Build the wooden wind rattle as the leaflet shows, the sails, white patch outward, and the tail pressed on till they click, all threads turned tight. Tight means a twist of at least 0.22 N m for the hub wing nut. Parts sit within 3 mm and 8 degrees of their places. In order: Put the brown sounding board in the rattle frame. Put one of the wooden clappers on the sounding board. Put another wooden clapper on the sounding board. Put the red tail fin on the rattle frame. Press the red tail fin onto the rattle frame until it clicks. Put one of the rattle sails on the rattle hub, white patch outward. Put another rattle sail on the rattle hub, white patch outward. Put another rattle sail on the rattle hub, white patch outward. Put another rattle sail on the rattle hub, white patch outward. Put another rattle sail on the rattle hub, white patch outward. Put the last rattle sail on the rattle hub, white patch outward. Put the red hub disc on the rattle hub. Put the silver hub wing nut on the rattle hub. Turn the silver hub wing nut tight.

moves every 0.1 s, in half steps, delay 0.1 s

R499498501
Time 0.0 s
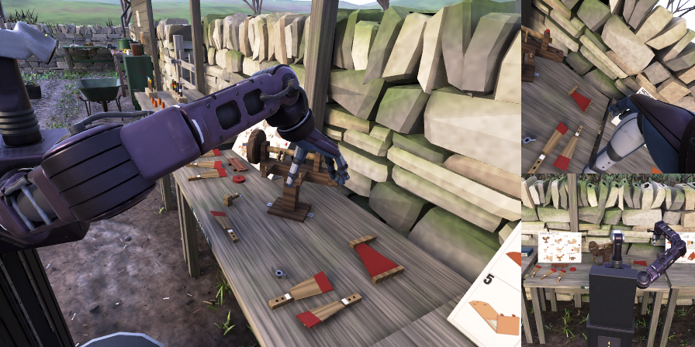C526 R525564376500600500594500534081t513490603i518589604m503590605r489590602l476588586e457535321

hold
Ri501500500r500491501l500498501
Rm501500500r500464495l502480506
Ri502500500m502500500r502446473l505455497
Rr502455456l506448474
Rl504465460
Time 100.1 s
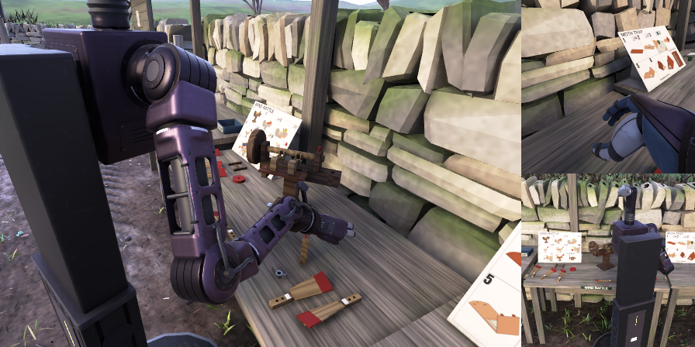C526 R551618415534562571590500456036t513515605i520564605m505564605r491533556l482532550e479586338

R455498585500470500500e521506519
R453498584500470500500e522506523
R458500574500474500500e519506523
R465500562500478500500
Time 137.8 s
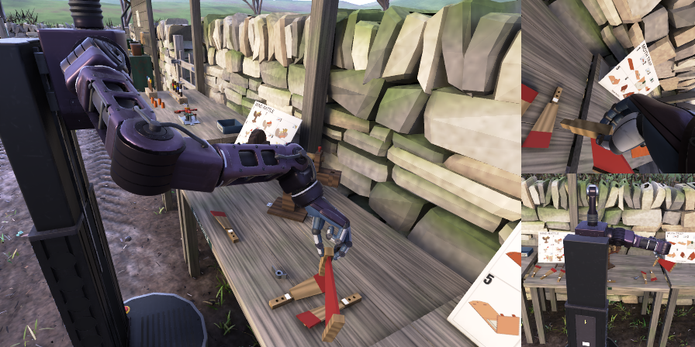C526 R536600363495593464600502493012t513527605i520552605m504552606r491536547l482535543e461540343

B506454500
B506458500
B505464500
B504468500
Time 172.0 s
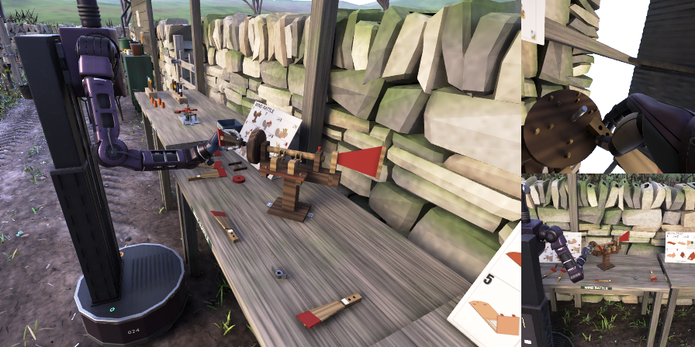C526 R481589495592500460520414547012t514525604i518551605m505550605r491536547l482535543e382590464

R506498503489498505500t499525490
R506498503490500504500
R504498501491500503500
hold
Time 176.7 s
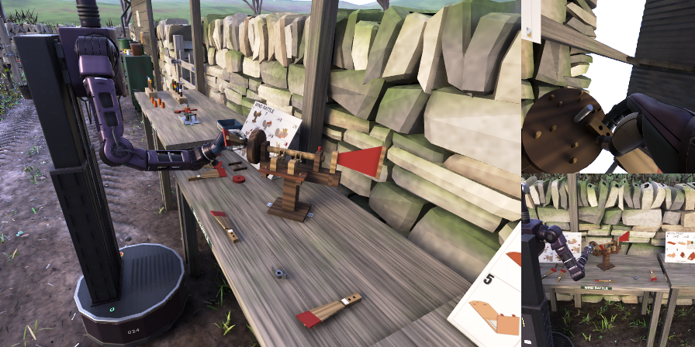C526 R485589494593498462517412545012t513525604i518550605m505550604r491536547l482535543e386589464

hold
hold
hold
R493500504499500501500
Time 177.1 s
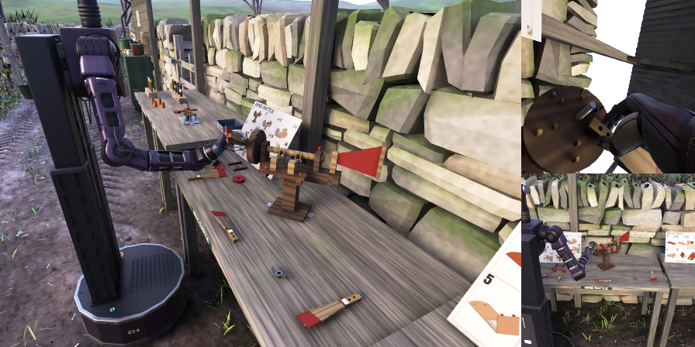C526 R486589494592499462517412545012t512526604i519550605m506551605r491536547l482535543e387589464

R490502507496502504500
R486502508494502506500
R483502508491502506500
R484502507493502504500
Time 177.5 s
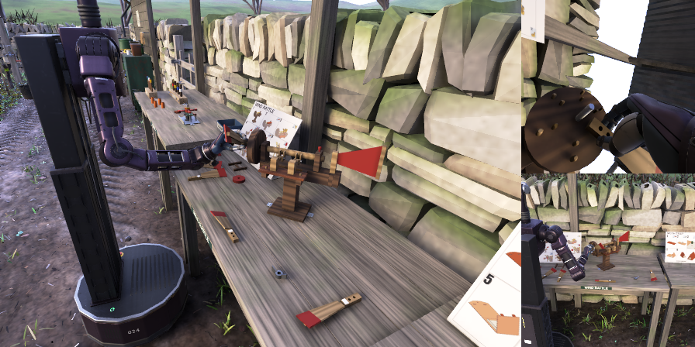C526 R484589495592500461520414547012t512526604i519551605m506551605r491536547l482535543e385589464

R489502505494502503500
R493500504497500503500
R496500504497500503500
hold
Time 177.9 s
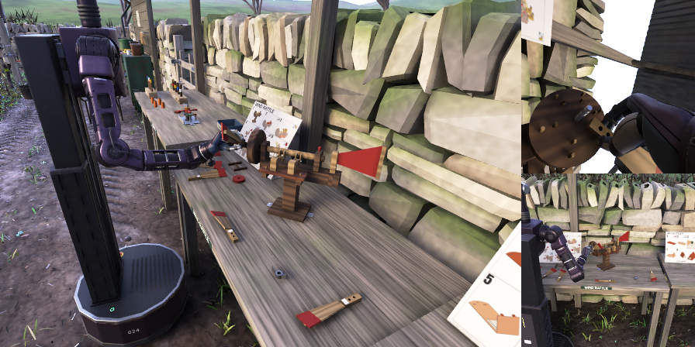C526 R482590495592501461522416550012t512526604i519551605m506551605r491536547l482535543e383589464

hold
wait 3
R501498501503498497500
R503496500507498496500
R504496501507498496500
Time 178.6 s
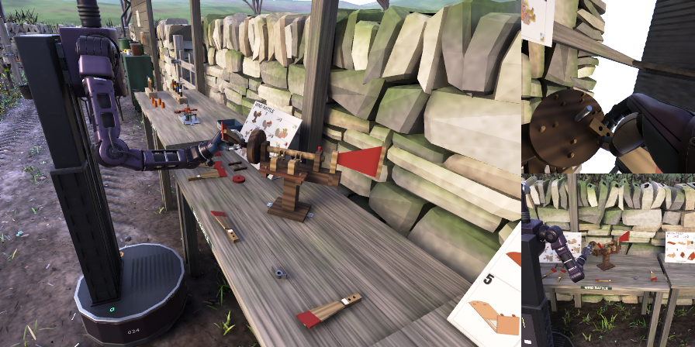C526 R482590495592500461521416549012t512526604i519551605m506551605r491536547l482535543e383589464

R506496500507498496500
R506496500
R507498499
R507498499
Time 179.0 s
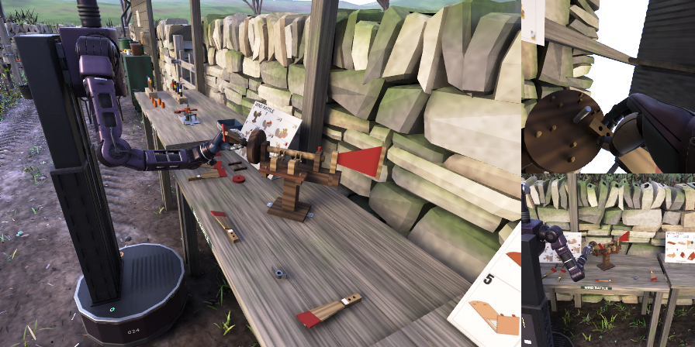C526 R484589495592500462519413546012t512526604i519551605m506551605r491536547l482535543e385589464

R509500497
R509500497
R507500499
R506498500
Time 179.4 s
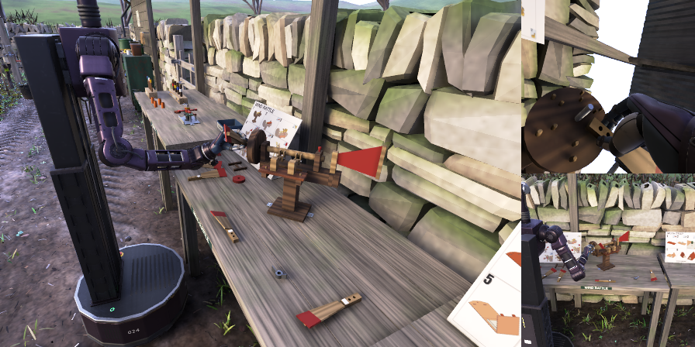C526 R485589494592500462519413546012t512526604i519551605m506551605r491536547l482535543e386589464

hold
hold
R500500500
Rt503525490i499488496
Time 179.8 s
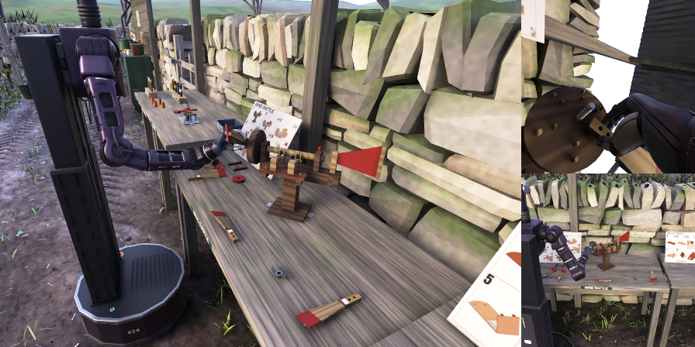C526 R486589494592500462519413546012t512526604i519551605m506551605r491536547l482535543e386589464

hold
hold
R506500500t503529487i499485494m499486494
R511500497500498500500t505537480i497480491m498482491
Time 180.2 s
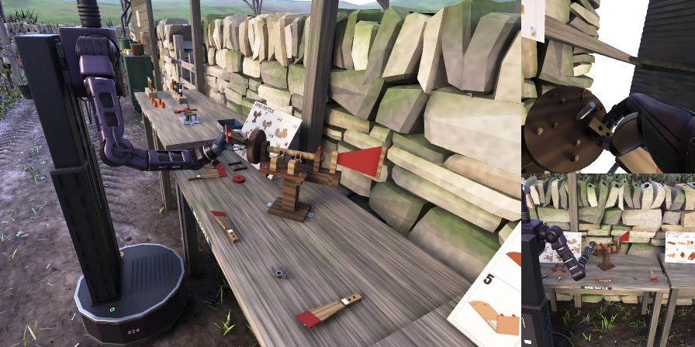C526 R486589494592500462519413546012t512526604i520551606m506551605r491536547l482535543e387589464

R516500493t505538478m498481489
R520502492t506540477i494480490m497480489
R526504492i492481491m496481490
R528504492
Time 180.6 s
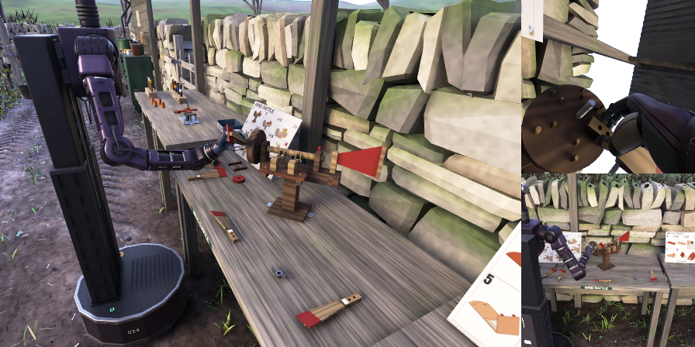C526 R487589493593500463518413546011t513526604i522550605m506550604r491536547l482535543e388588464

hold
Ri498479490
hold
hold
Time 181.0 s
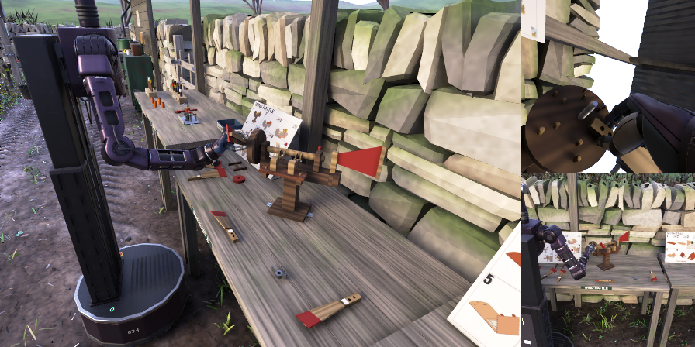C526 R488589493593500463518413546011t511526604i520550605m505550605r491536547l482535543e389588464

R516500493
R507502496
R501502499
R496502501
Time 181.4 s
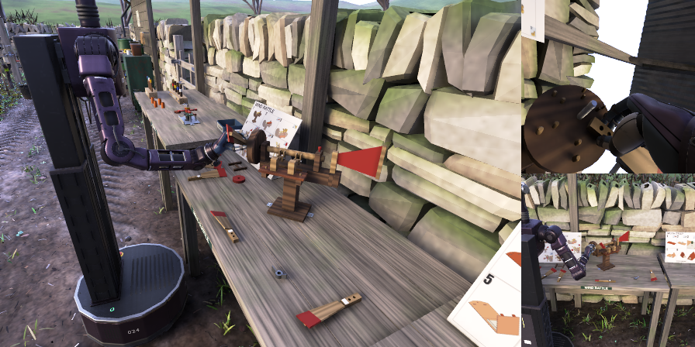C526 R487589493593500463518413546011t512526604i521550605m505550605r491536547l482535543e388588463

R494500503e490506504
R496500504m499479489
hold
R496502504
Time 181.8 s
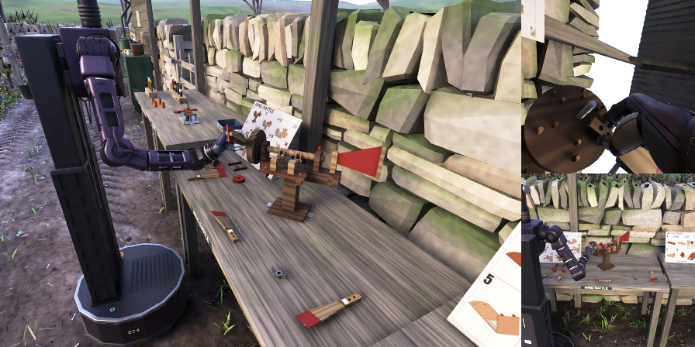C526 R487589493593500463518413546011t512526604i521550605m505550606r491536547l482535543e387589464

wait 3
Rt503522492i497489496m500489495
Rt500499500i500499500m500499500
Rt500498500i500502500m500502500
Rt500496500i501504500m499504500
Rt500491499i500510499m499510499r500500501l500500501
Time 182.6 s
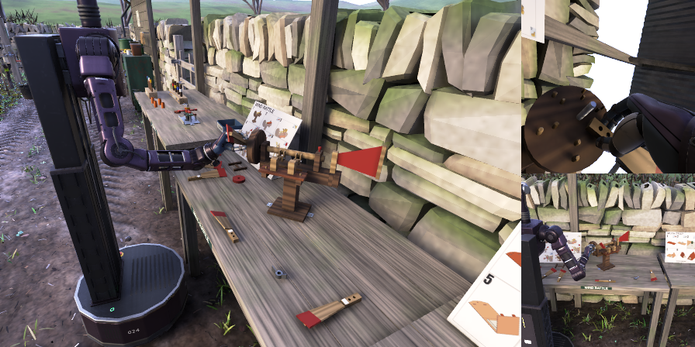C526 R487589494593500463518413546016t512524604i521553606m505553606r491536547l482535543e387589464

Rt501491500i500511499m500511499r500499504l500498504
R499498501t501495500i499507499m500507499r500499503l500499503
Ri499502500r500499505l501498503
Rm500499500r500500503l501500504
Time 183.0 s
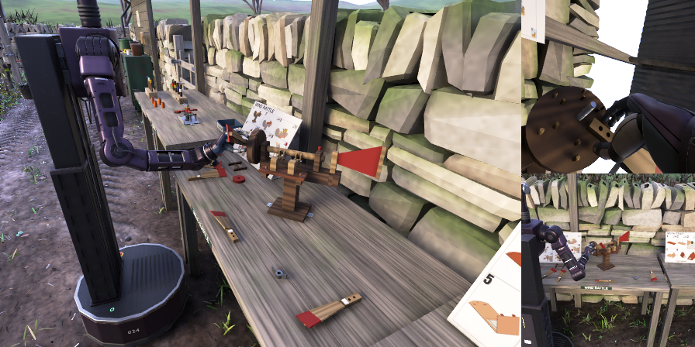C526 R486589494593500463519413546034t512516604i520562605m505563605r491535550l482533546e386589464

hold
Rr500500502
hold
R489500505l500500501
R470500515r500499501
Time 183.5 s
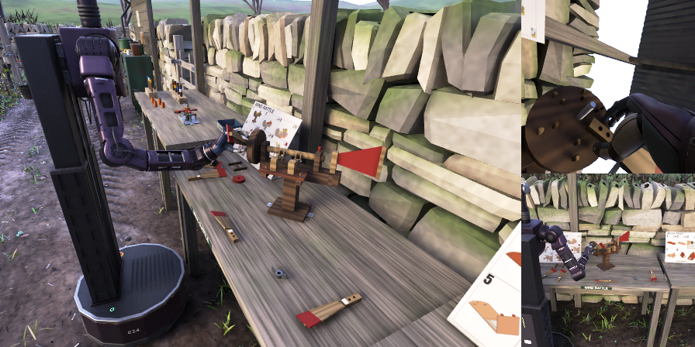C526 R486589494593500463519413546033t512516604i520562605m505562605r492535554l482533549e386589464

R444500526
R424498534
R427504523501500507500
R449512496505500520500
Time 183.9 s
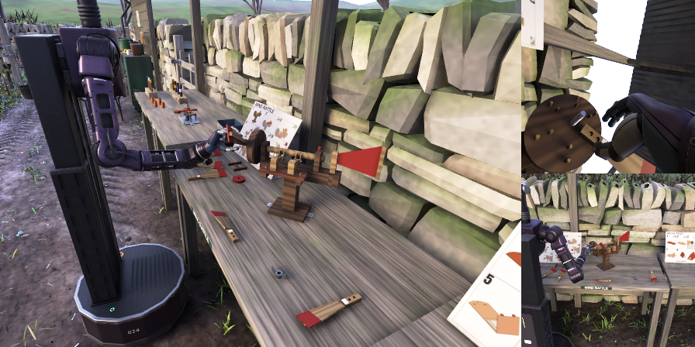C526 R475589498593501463519413546033t512516604i520562605m505562605r492534555l482533550e376590463

R476520470508500531500
R497524456509500536500
R506528452509500538500
R509528455508500540500
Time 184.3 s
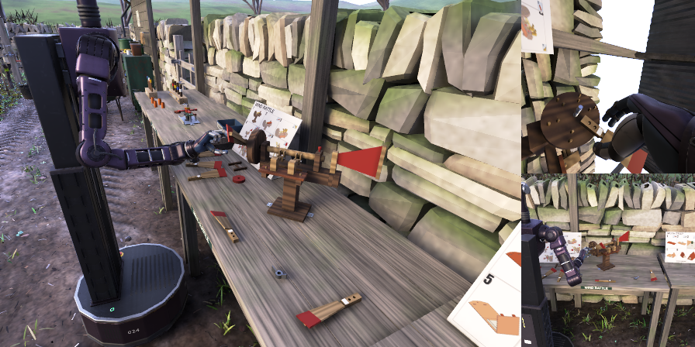C526 R471593493591519463534416542033t512516604i520562605m505562605r492534555l482533550e370589460

R508530462506498541500
R503534469504498541500
R502538473501496541500
R503542472501496541500
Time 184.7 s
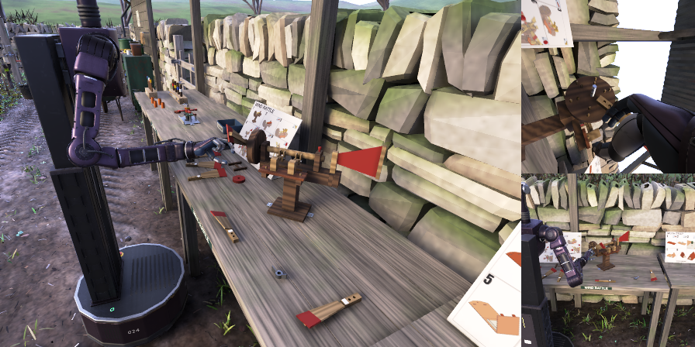C526 R472601485581547465558429540033t512516604i520562605m505562605r492534555l482533550e366585454

R508548465501498541500
R511556451499500542500
R509552444502500542500
R504542446508498543500
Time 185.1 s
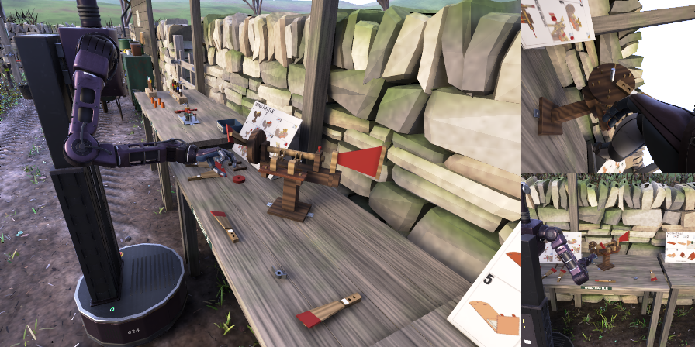C526 R473612476566567466574447541033t513516604i520562605m505562605r492534555l482533550e373577443

R507532449512496541500
R519528448511496540500
R531528437508496540500
R531534423502496540500
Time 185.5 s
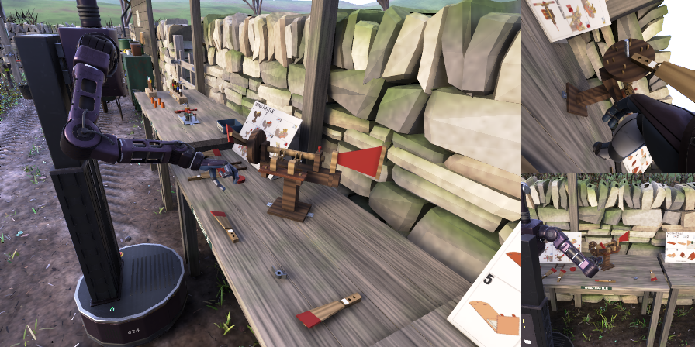C526 R475619466546584472585467541033t513516604i520562605m505562605r492534555l482533550e385563432

R521542418502496540500
R510548427506494538500
R502548442508494534500
R498542458511494528500
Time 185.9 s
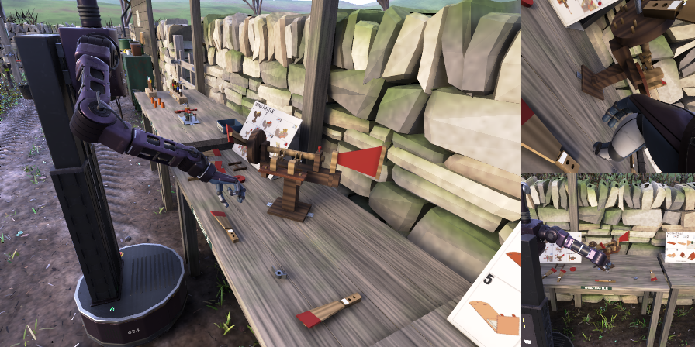C526 R478629451524594476589489544033t513516604i520562605m505562605r492534555l482533550e399550429

R499532470508494523500
R499520482505496514500
R499512490503498509500
R496506496503500506500
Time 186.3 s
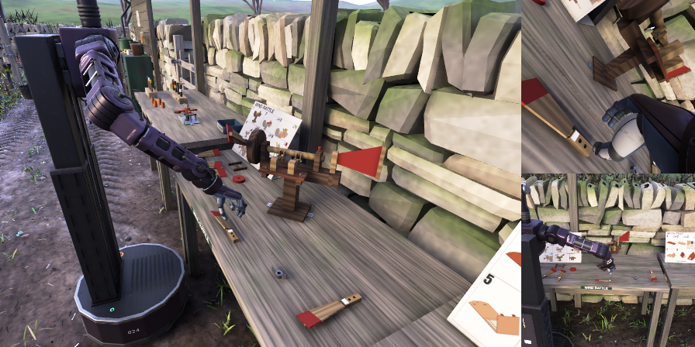C526 R479634445512597481588498547033t513516604i520562605m505562605r492534555l482533550e407545431

R496502499
hold
hold
hold
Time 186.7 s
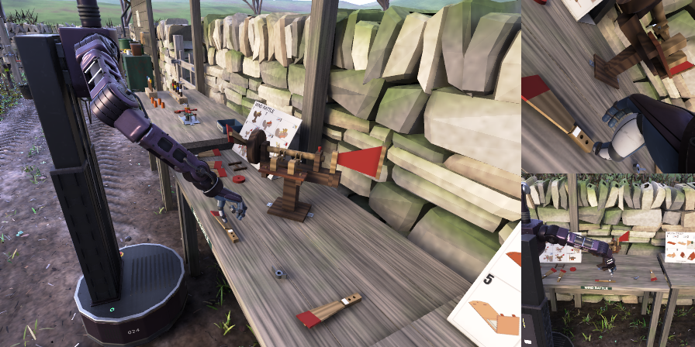C526 R478635444510598482588500547033t513516604i520562605m505562605r492534555l482533550e408544432

hold
R499500504
hold
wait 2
R497520500
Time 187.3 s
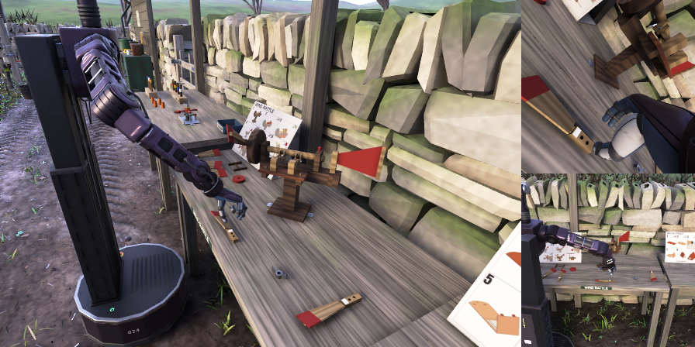C526 R479635444510598482588500547033t513516604i520562605m505562605r492534555l482533550e409544432

R496542499
R499558499
R500558497
R503550497
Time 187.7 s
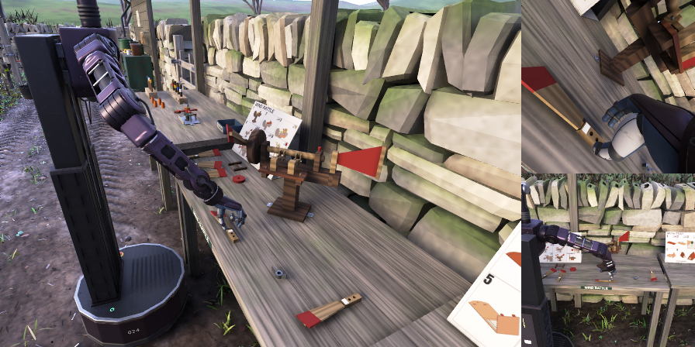C526 R478645443510598482589500547033t513516604i520562605m505562605r492534555l482533550e413550437

R501538499499500501500
R500522500
hold
hold
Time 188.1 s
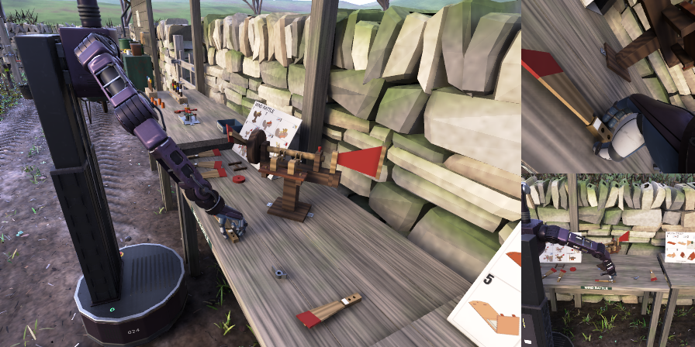C526 R479650443509598482588500547033t513516604i520562605m505562605r492534555l482533550e417553442

hold
hold
Rt500504500i500495500m500495500
hold
Rt500504500
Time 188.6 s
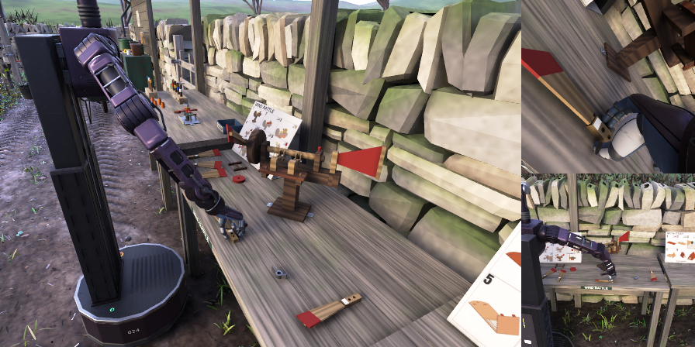C526 R479650443509598481588500547029t513518604i520560605m505559605r492534555l482533550e417553442

Rt500504500i500495500m501495500
Ri500495500m501495500
Rt500503500m500495500
Rt500504500i500495500m500495500
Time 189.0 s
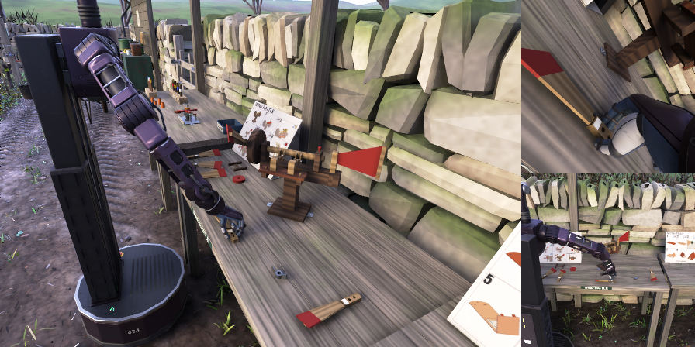C526 R479650443509598481588500547018t513522604i520553605m506553605r492534555l482533550e417553442

Ri500495500m500495500
Rt500499500i500495500m500499500
Rt500505499i500498499m500498499
Rt501516496i499495498m499494497r500500498l500500498
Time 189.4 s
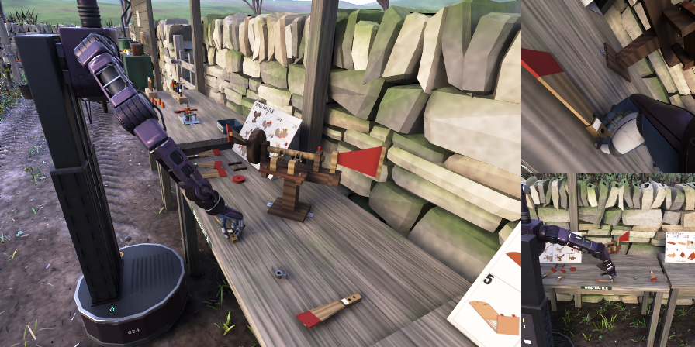C526 R479650443509598481589500547016t513522605i520550606m506551605r492534555l482533550e417553442

Rt503525491i498491496m499490495
R497496503t503526490i498489495m499488494r500500497l501500498
R496476504i498487495m499487494l501500498
R496452507r500500498
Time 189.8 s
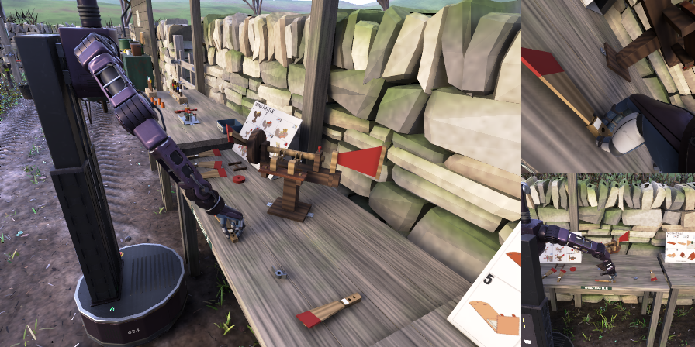C526 R479649443509598481588501547012t513525604i520550605m505550605r492534552l482533548e416552441

R496424513500496497500r500500498l500500498
R500408520497490494500r500500498l500500498
R505414531493478490500
R512432544490468487500r500500498l500501498
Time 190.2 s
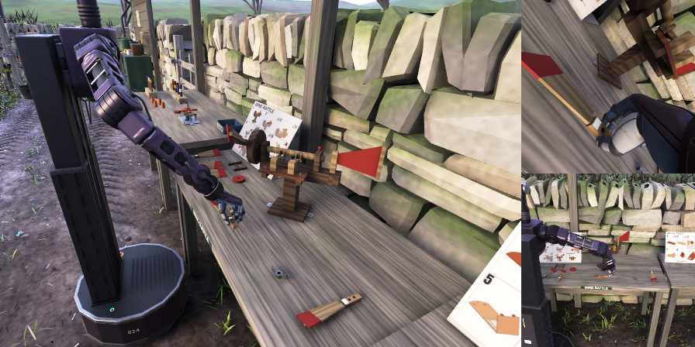C526 R479634445514597480585499552012t513525604i520550605m504550605r492534550l482533545e409544432

R513446551489464486500
R509452552487464487500
R499456551487462487500r500501499l500501499
R493456551487462487500
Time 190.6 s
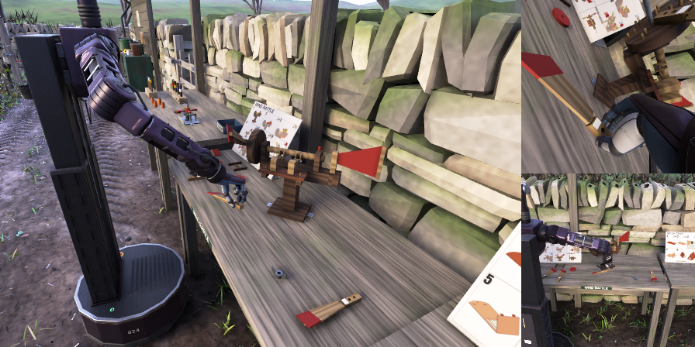C526 R482624455528593477569497572012t513525604i520550605m504550605r492534549l482534544e408539430

R479456553487462487500
R465458556485462487500
R451466561485462487500t502525490r500501499l500500499
R445474567483464488500
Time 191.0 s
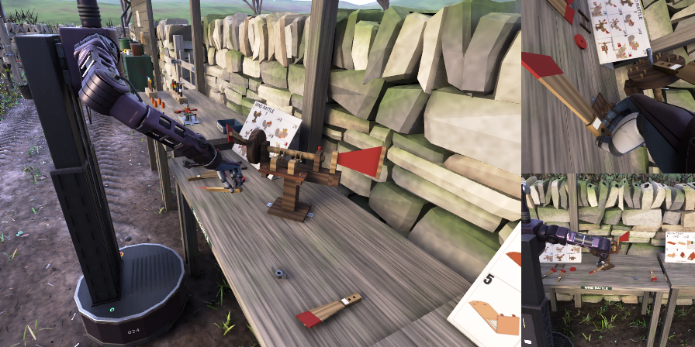C526 R477616465542588477548499588012t513525604i520550605m504550605r492535548l482535543e405534427

R445488575479468487500
R452500583476472484500
R470510584475482477500
R492510575479492470500
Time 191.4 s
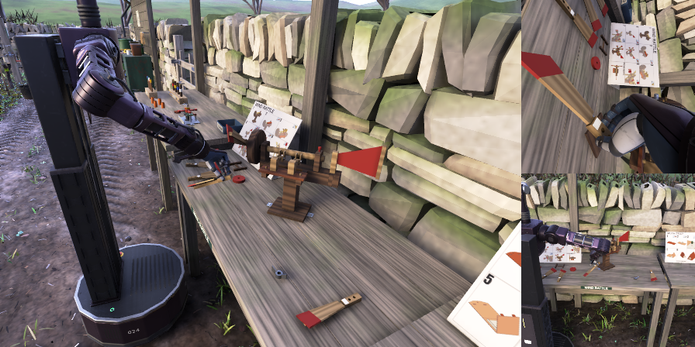C526 R468615480556578474532509594012t513525604i520550605m504550605r492535547l481535543e403539427

R507508560485502464500
R515502544488508462500
R515496533491510459500
R512492530491508459500
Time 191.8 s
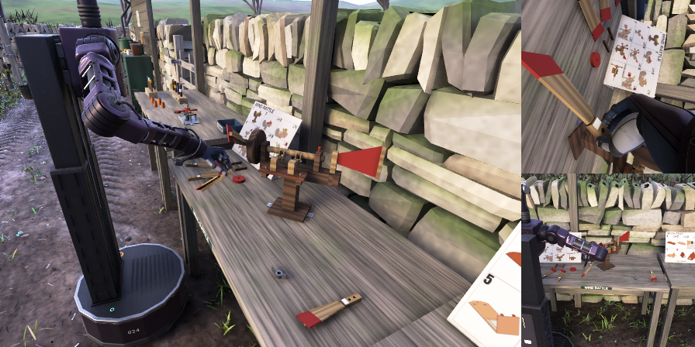C526 R470615488571562466536509593012t513525604i520550605m504550605r492535547l481535543e402550431

R508490531491504459500
R505490534488502459500
R502490537488500459500
R501490538485500459500
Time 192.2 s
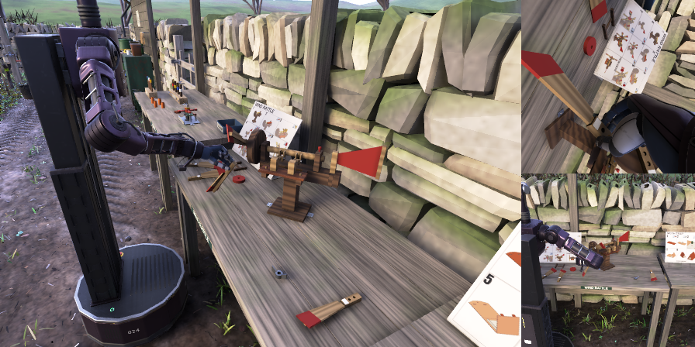C526 R472612495585535461541504591012t513525604i520550605m504550605r492535547l481535543e397566438

R501490538485500459500
R502490540484498460500
R502490540484496460500
R502490540484496460500
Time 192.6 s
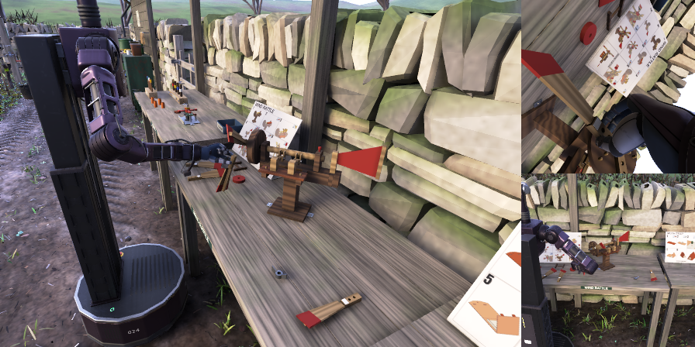C526 R473609502591507459541501591012t513525604i520550605m504550605r492535547l481535543e394576446

R506492538485498462500t501524490i497486494r499501500
R516492531485498464500
R537494512489498474500
R554494492493498484500
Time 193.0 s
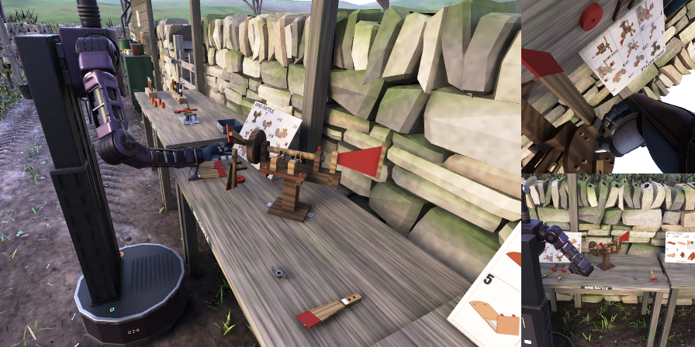C526 R476607508590482461540500592012t511525604i519550605m504550605r491536547l481535543e395581454

R551498484
R536498485
R517500492
R510498496
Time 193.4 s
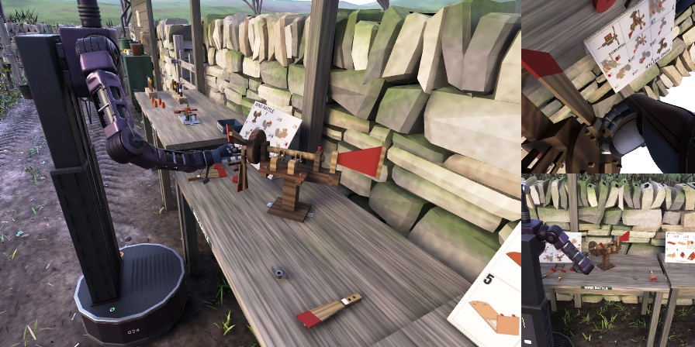C526 R484607505590479462539500592012t511525604i519550605m504550605r491536547l481535543e399580455

hold
hold
hold
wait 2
R508500500500498500500
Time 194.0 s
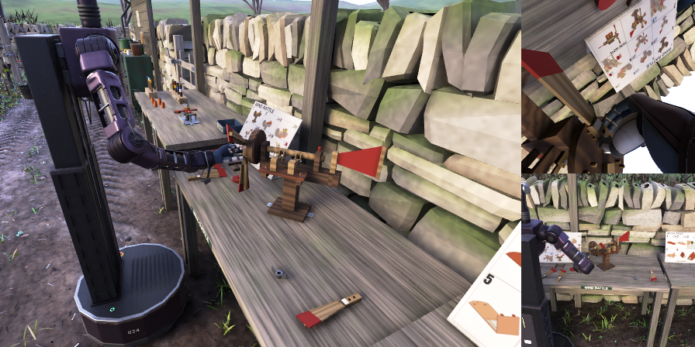C526 R485607505590479462539500592012t511525604i519550605m504550605r491536547l481535543e400580455

R517500497
R518500496500498500500
R514500497500498500500
R510500499
